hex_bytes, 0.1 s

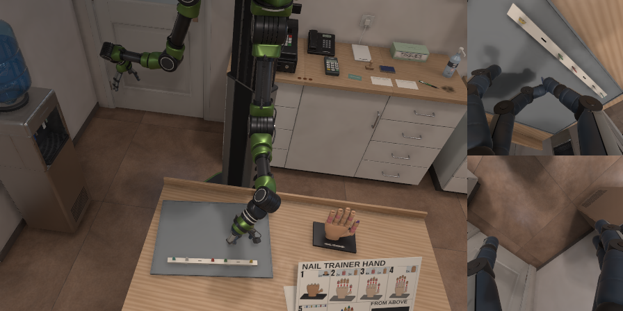R -529 1214 1740, 0 100 0, -72 0 -69, 126, tips 0 -75 146, 12 74 147, -12 74 147. L 83 1201 734, -17 99 2, -80 -12 -59, 24, tips 0 6 144, 12 -66 147, -12 -4 144. Base. Camera 2182, 4 71 70, 100 -6 0

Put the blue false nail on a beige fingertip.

80080080080080080000080080080080080080080080080087E69A75182781D81AEE0800800800800800800800800800800800800
